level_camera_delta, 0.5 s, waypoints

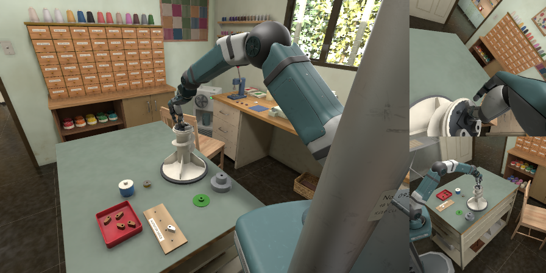R -118 374 862, 6 100 7, -66 -1 75, 7, tips 16 31 124, 16 61 125, 7 44 68. Base. Camera 635, 1 46 89, 100 -2 0

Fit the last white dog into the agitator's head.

R500442496500500500499t499500501i500500500m500500504 B500500500
